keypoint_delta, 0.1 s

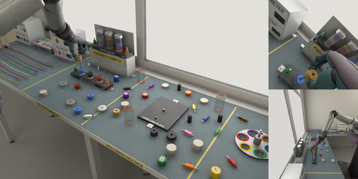R -315 536 1157, 0 100 0, 49 0 87, 23, tips 15 27 124, 24 64 125, 6 66 125, -10 42 56, -22 42 51. Base. Camera 665, -2 55 84, 100 4 0

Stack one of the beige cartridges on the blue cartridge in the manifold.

R500506500508501514493501488t501514496i499494498m499493497r500500500l501500501 B500500500
